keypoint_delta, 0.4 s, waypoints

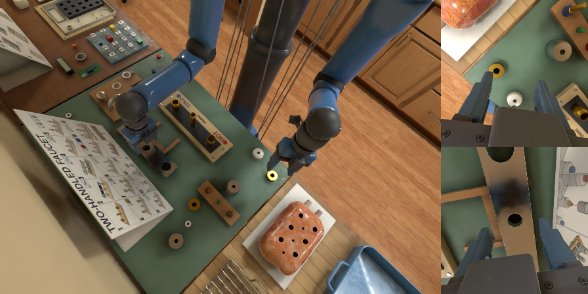R -163 755 338, 0 100 0, -66 0 -75, 66. L 275 651 230, -10 98 -16, -98 -7 16, 58. Base. Camera 1702, 12 91 40, 99 -13 0

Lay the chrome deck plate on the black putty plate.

R500541500501501497500500498 L500500500 B500500500
